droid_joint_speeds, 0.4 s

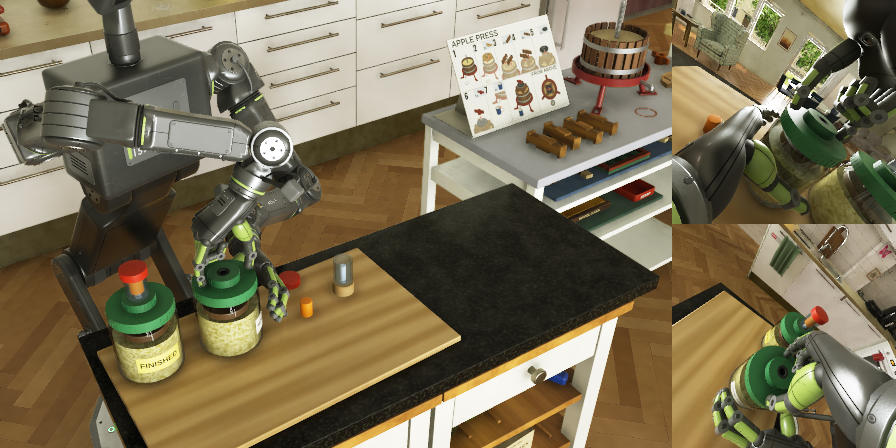R joints 118 11 -121 74 -72 111 -27, 507 -156 157, -1 0 -100, -22 -97 1, 45, tips 15 5 124, 15 88 125, 7 43 74, -10 40 64, -22 40 58. L joints 34 10 -59 105 -16 -47 124, 505 -144 81, 33 -90 -27, -94 -32 -10, 96, tips 15 26 115, 21 -119 115, 4 -121 117, -12 -121 113, -28 -117 92. Torso joints 430. Base. Camera 1318 -705 888, -59 59 -56, 71 70 -2

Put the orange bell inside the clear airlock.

[0.16, 0.25, 0.08, 0.64, -0.49, -0.37, -0.70, 0.53, 0.000, 0.000, 0.000, 0.000, 0.000, 0.000, 0.000, 0.000, 0.000, 0.000, 0.000, 0.004, 0.001, -0.003, 0.005, -0.04, 0.33, 0.05, 0.37, 0.15, -0.06, -0.01, 0.00, 0.000, 0.000, 0.000, 0.000, 0.000, 0.000, 0.000, 0.000, 0.000, 0.000, 0.000, 0.000, 0.000, 0.000, 0.000, 0.000, 0.000, 0.000, 0.000]
